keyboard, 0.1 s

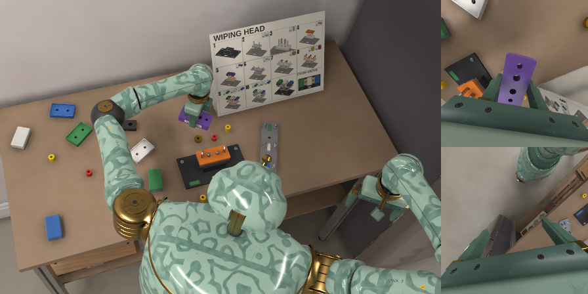R 509 1198 528, 0 100 0, -95 0 30, 110. L 50 1404 922, 0 100 1, 34 -1 94, 50. Base. Camera 1506, 8 86 50, 100 -9 0

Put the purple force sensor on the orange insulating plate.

L> d10 r5 s15 q6 x10
